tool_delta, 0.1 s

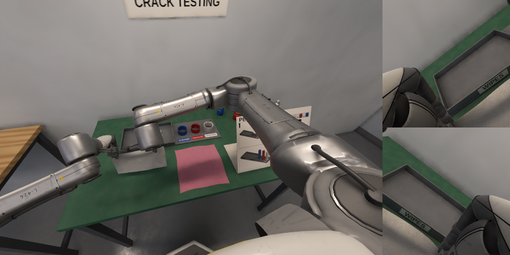R -169 530 402, 0 100 3, -21 -3 98, 0, tips 17 43 135, 18 57 136, 7 49 68, -11 47 60. L -339 530 368, 0 100 3, 20 3 -98, 0, tips 17 -42 135, 18 -55 136, 7 -48 68, -11 -47 60. Base. Head -22 44. Camera 684, 0 70 72, 100 0 0

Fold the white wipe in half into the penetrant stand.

R483558503501501498501t505535483i507465481m500500500r500500500 L517446502500499497500t505465482i507533482m500500500r500500500 B500500500
